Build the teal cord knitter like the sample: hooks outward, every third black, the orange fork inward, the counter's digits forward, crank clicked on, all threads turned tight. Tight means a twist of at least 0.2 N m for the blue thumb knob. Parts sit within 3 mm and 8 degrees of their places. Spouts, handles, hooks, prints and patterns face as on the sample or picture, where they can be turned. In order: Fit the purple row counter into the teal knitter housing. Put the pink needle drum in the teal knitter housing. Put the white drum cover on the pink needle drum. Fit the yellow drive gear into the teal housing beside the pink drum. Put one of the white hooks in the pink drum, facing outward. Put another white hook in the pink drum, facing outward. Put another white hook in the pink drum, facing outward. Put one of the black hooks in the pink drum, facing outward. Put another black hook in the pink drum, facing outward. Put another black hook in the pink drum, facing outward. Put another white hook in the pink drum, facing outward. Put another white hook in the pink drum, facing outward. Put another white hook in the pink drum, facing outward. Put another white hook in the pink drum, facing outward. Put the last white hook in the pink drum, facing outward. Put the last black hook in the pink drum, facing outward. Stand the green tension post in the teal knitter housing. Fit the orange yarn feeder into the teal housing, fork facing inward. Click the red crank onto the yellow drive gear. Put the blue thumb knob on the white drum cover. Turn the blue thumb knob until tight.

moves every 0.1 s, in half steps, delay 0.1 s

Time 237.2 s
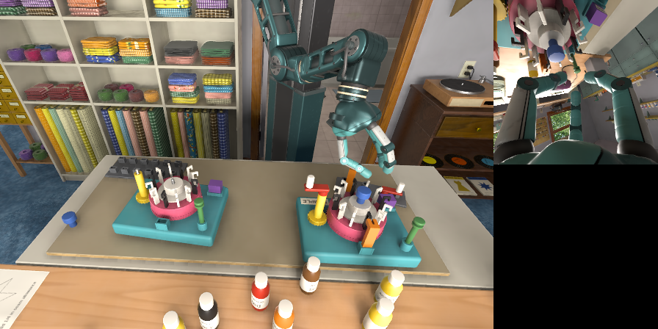C536 R572584368548577458586449503033t500475652i522512652m479512652e530552447

R532524576500422544500
R522524575502422544500
R512526575504424546500
R500528570504428548500
R491528566504434548500
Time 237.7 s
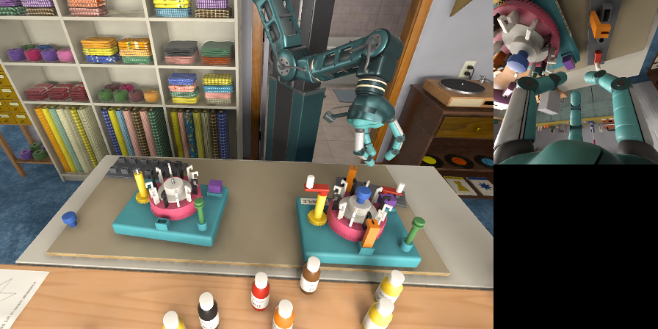C536 R579590388532594489576482563033t500475652i522512652m479512652e535555455

R487528553504444542500
R486530541504458534500
R491536524503474520500
R493542512504488508500
R498538502
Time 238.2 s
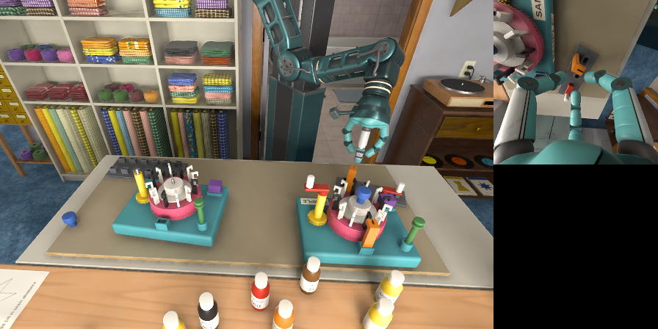C536 R576599401501600499543500590033t500475652i522512652m479512652e537557462

R500528500500500500500
R500514500
hold
hold
R500508500
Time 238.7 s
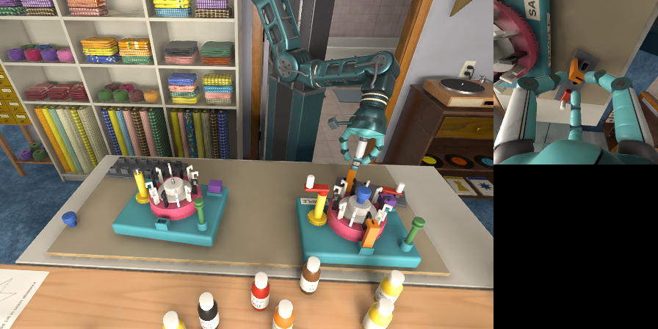C536 R576605401500600500542500591033t500475652i522512652m479512652e536558463

R498516502
R498522502
R500522502
R500520500
R500516500
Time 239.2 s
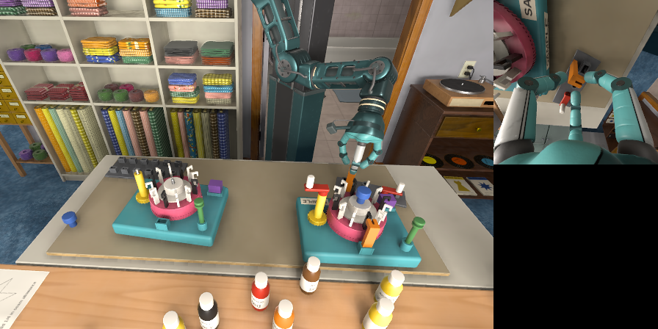C536 R575609402500600500542500591033t500475652i522512652m479512652e536559463

hold
hold
R500500500
Rt500505500i496498500m504498500
hold
Rt500505500i496498500
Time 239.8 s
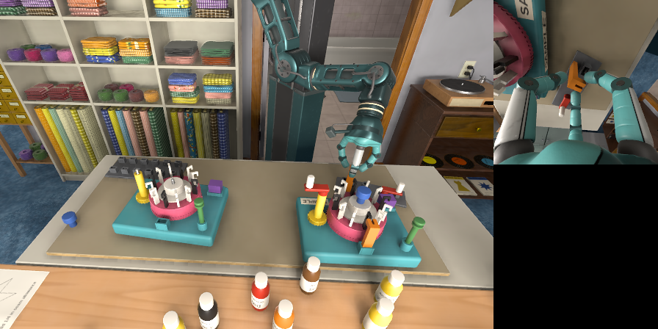C536 R575611402500600500542500591031t500476652i521512652m479512652e536559464

Rt500505500i496498500m504498500
Rt500505500i496498500m504498500
Rt500505500i498499500m501499500
Rt500507497i490494495m510494495
Rt500515491i479488487m521488487
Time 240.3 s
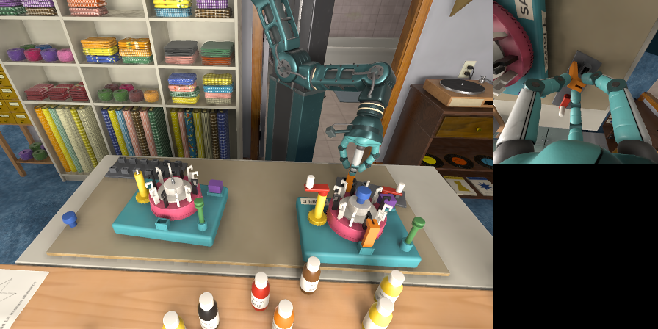C536 R575611402500600500542500591021t500483653i517510653m483510653e536559464

Rt500521486i471484479m529484479
Rt500519488i472484480m527484480
Rt500518490i473485481m527485481
Rt500517490i473485481
Ri473485481
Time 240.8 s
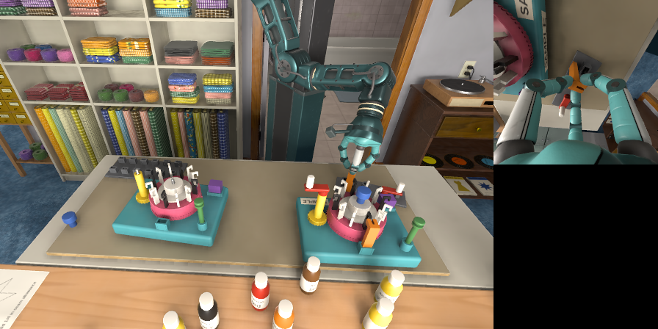C536 R575611402500600500542500591015t500487650i515509651m485509651e536559464

Ri473485481
hold
R500490500
R500476500
R500456500
R500436500i472486481m527486481
R500424500i472486481m527486482
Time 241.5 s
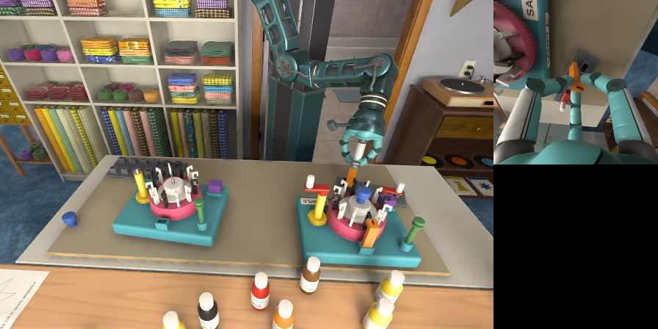C536 R575605402500600500542500591015t500487650i515509651m485509651e536558463

R500422500t500517491i472486481m527486482
R500432496498504498500i472486481m528486481
R503446488496512492500i472486481m528486481
R505460472495524482500i472486481m528486481
R508470454492538470500t500517490i472486481m528486481
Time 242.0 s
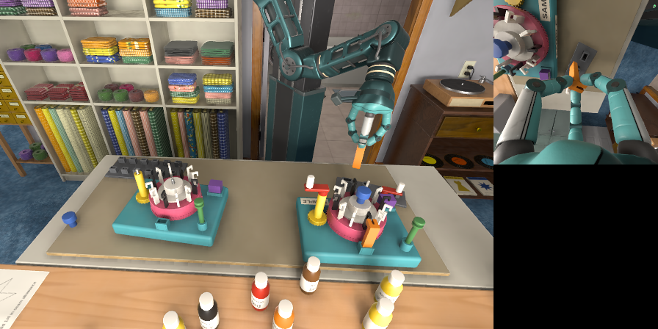C536 R576587400504600498547500588015t500486651i515509651m485509651e539556460

R507474436488552459500i472486481m528487481
R502474422486564453500i472486481m528487481
R492472414486572451500i472486480m528487481
R480470413486574451500i472487480m528487481
R468468412486576451500i472487481m528487481
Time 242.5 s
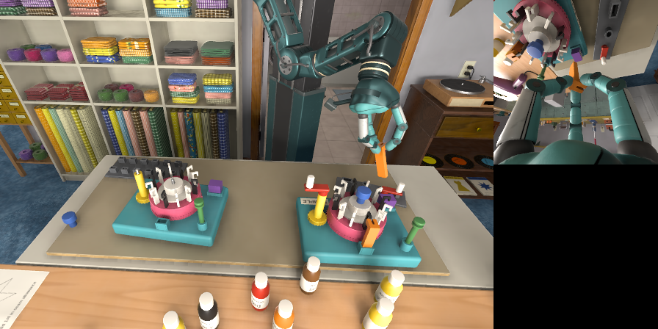C536 R577580381535591476583482553015t500486651i515509651m485509651e536553453

R456470414486578453500i472487481m528487481
R444472417488578455500i472487481m528487481
R434474423490578457500i472487481m528487481
R426476428490578459500i472487481m528487481
R417480436492576464500i471487481m528487481
